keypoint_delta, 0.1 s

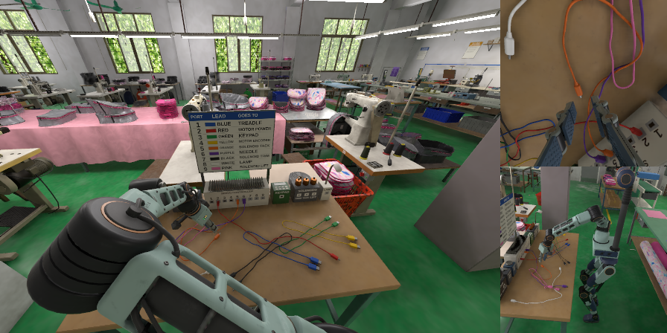R -177 629 489, 19 94 28, -82 -1 57, 30. Base. Head -6 32. Camera 723, 0 53 85, 100 0 0

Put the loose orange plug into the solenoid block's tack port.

R502508500500500501500500501 B500500500 E500499
